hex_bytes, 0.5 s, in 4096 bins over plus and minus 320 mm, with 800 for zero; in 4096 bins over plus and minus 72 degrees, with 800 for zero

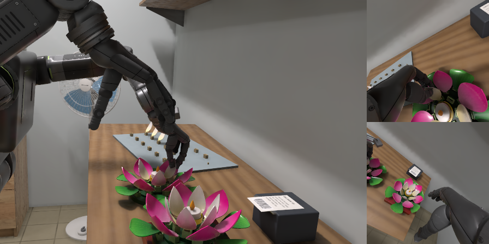R -81 123 550, 0 100 0, 97 0 25, 96, tips 15 -12 123, 21 106 124, 4 106 125, -13 107 122, -28 104 102. L -7 337 976, -9 99 -6, -81 -11 -58, 0, tips 15 -40 124, 24 -51 125, 6 -51 125, -10 -42 56, -22 -42 50. Base. Camera 425, 1 21 98, 100 -6 0

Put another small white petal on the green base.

8008008008008008000008008008008008008008008008008008008008008008007FF7FF818800800800FFF800800800800800800800800800800800800800800800800800800
